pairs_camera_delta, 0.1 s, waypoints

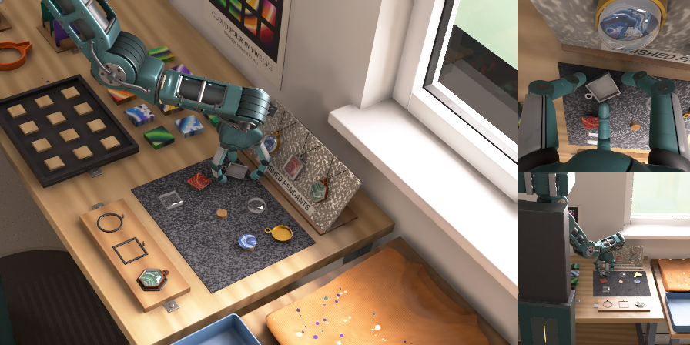R -47 -8 1859, -7 72 69, 23 69 -69, 63, tips 0 -39 152, 34 20 152, -34 20 152. Base. Camera 1300, 7 -72 -69

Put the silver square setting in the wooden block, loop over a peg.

position x=+0 y=+1 z=+1 rotation rx=+0.0 ry=+0.0 rz=+0.0 grip=-2 thumb thumb_x=+0 thumb_y=+2 thumb_z=+0 index index_x=-3 index_y=-1 index_z=+0 middle middle_x=+3 middle_y=-1 middle_z=+0 | base forward=+0 left=+0 turn_left=+0.0
